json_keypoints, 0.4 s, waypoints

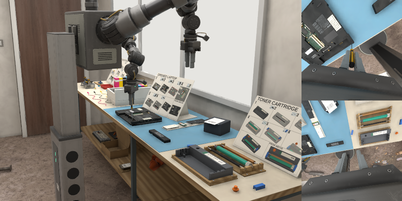R 449 -290 1242, 0 0 -100, -1 -100 0, 30. L 349 179 955, 0 0 -100, -77 -64 0, 14. Base. Camera -498 -1609 1457, 47 85 -24, 88 -48 0
{"right": {"points": [449.3, -290.1, 1361.9, 449.6, -265.3, 1241.9, 449.4, -315.2, 1242.0]}, "left": {"points": [349.2, 179.6, 1075.4, 336.2, 168.5, 955.4, 362.0, 189.9, 955.4]}, "base": [0.0, 0.0, 0.000]}

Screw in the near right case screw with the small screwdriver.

{"right": {"points": [449.1, -290.5, 1361.5, 449.4, -265.7, 1241.5, 449.1, -315.6, 1241.6]}, "left": {"points": [348.1, 176.9, 1075.1, 349.1, 166.6, 955.2, 347.4, 186.5, 955.1]}}
